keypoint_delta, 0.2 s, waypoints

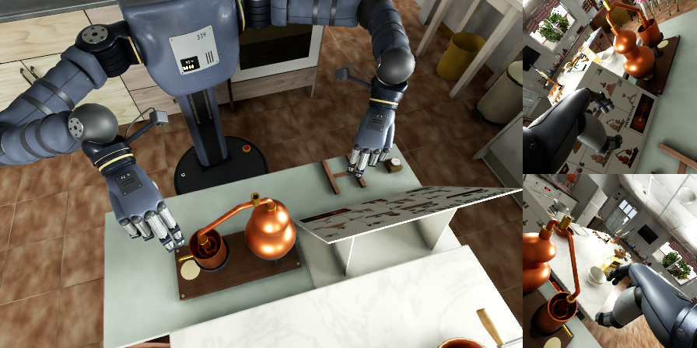R -187 516 187, 17 93 -34, 56 -37 -74, 65, tips 15 7 124, 24 87 125, 6 86 125, -10 40 66, -21 39 59. L 221 590 384, 5 99 -11, 38 9 92, 52, tips 14 -13 124, 24 -81 126, 6 -81 125, -10 -40 66, -21 -39 59. Camera 834, -2 86 51, 100 2 0

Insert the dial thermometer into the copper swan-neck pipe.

R500500500t500500500i500500500m500500500l500500500 L537527524503499496502501506t500500500m500500500r500500499l500500500
